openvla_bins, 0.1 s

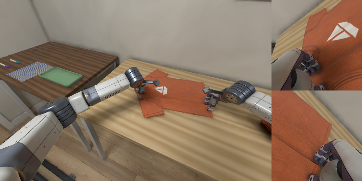R 403 85 657, 0 75 66, 24 -64 73, 31, tips 15 24 125, 21 70 125, 4 70 125, -12 68 122, -28 70 109. L 33 23 728, 1 75 66, -24 64 -73, 33, tips 15 -23 124, 21 -70 125, 4 -70 125, -12 -68 122, -28 -70 109. Base. Camera 512, 0 -75 -66

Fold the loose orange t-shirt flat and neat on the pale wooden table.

128 128 128 128 128 128 0 129 136 125 128 124 127 128 126 127 128 128 128 128 128 128 128 128 128 128 128 128 0 130 118 122 128 134 126 128 131 127 128 128 128 128 128 128 128 128 128
